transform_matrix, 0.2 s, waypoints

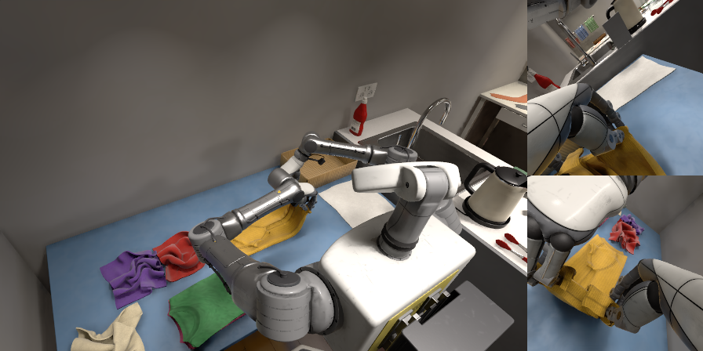R 650 -213 144, -1 -8 -100, 5 100 -8, 1, tips 18 44 132, 25 61 135, 6 62 135, -11 57 132. L 519 -209 144, 0 -13 -99, 5 99 -13, 0, tips 18 -47 132, 25 -62 135, 6 -64 136, -11 -58 132. Base. Camera -120 446 1081, 63 -42 -66, -52 -85 5
right matrix: -0.999 0.048 -0.006 0.650 0.048 0.995 -0.082 -0.213 0.002 -0.082 -0.997 0.144; gripper: 0.001; thumb: 0.018 0.044 0.132; index: 0.025 0.061 0.135; middle: 0.006 0.062 0.135; ring: -0.011 0.057 0.132
left matrix: -0.999 0.046 0.000 0.519 0.045 0.990 -0.135 -0.209 -0.006 -0.134 -0.991 0.144; gripper: 0.000; thumb: 0.018 -0.047 0.132; index: 0.025 -0.062 0.135; middle: 0.006 -0.064 0.136; ring: -0.011 -0.058 0.132
base: 0.000 0.000 0.000

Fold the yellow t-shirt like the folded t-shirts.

right matrix: -0.999 0.047 0.003 0.655 0.047 0.998 -0.050 -0.166 -0.005 -0.050 -0.999 0.170; gripper: 0.000; thumb: 0.020 0.063 0.124; index: 0.023 0.049 0.130; middle: 0.006 0.056 0.132; ring: -0.011 0.058 0.132
left matrix: -0.999 0.047 -0.006 0.523 0.047 0.990 -0.136 -0.162 -0.001 -0.136 -0.991 0.170; thumb: 0.019 -0.064 0.124; index: 0.022 -0.049 0.130; middle: 0.006 -0.056 0.132; ring: -0.011 -0.057 0.132
base: 0.000 0.000 0.001
